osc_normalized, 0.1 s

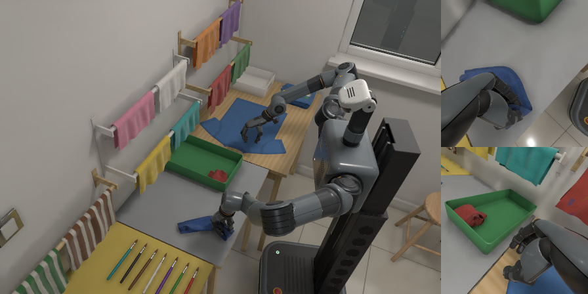R 389 -342 121, 0 26 -97, 100 -4 -1, 35, tips 17 21 123, 26 73 125, 6 73 125, -15 73 121. L 450 143 29, -39 22 -89, -78 44 45, 4, tips 17 -37 124, 24 -57 124, 6 -57 125, -13 -56 121. Base. Camera 465 1039 1346, 4 -73 -68, -99 -12 7

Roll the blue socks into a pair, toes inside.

[0.000, 0.000, 0.000, 0.000, 0.000, 0.000, 0.26, 0.000, 0.000, 0.000, 0.000, 0.000, 0.000, 0.000, 0.000, 0.000, 0.000, 0.000, 0.000, 0.004, -0.009, 0.006, -0.047, -0.084, 0.000, 0.84, 0.001, 0.008, -0.002, 0.002, -0.013, -0.006, 0.000, -0.007, -0.003, 0.003, -0.013, 0.000, 0.000, 0.000, 0.000]
